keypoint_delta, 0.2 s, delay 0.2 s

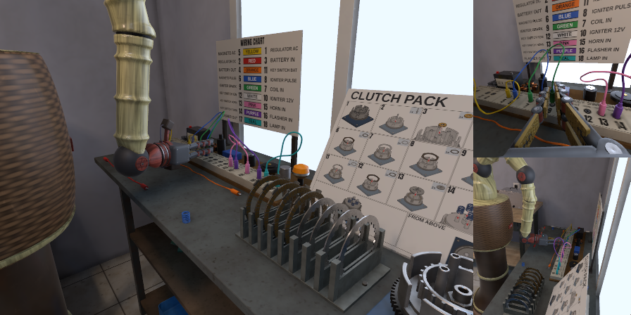R -105 250 886, 56 12 82, 83 0 -56, 11. Camera 330, -1 31 95, 100 3 0

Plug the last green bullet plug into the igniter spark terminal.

R506505510509501494491501506
